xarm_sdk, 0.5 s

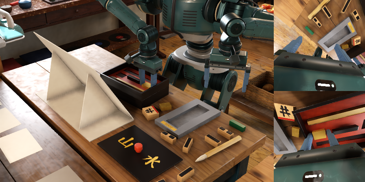R 364 50 64, 1 0 -100, -1 -100 0, 48. L 333 370 170, 0 0 -100, 47 -88 0, 110. Base. Camera 1236 871 745, -60 -61 -51, -70 71 -2
right.set_servo_cartesian([363.8, 50.1, 64.4, 179.9, -0.3, -0.6])
right.set_gripper_position(374)
left.set_servo_cartesian([333.0, 369.8, 169.7, -179.9, -0.4, 28.1])
left.set_gripper_position(850)
base.move(0.0, 0.0, 0.0)

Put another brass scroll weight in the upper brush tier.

right.set_servo_cartesian([363.3, 44.1, 123.2, 179.9, -0.4, -0.6])
left.set_servo_cartesian([343.7, 310.6, 148.4, -180.0, -0.4, 34.2])
left.set_gripper_position(447)
base.move(0.0, -0.1, 0.0)
